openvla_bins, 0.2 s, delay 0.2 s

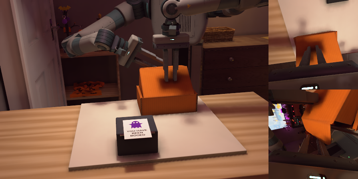R 106 -108 1181, 87 36 34, -49 76 43, 30. L 141 -46 1056, 4 94 34, -99 7 -7, 22. Base. Camera 470, -4 -94 -35

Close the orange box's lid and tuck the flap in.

129 140 125 111 129 127 59 128 128 128 128 128 128 44 128 128 128
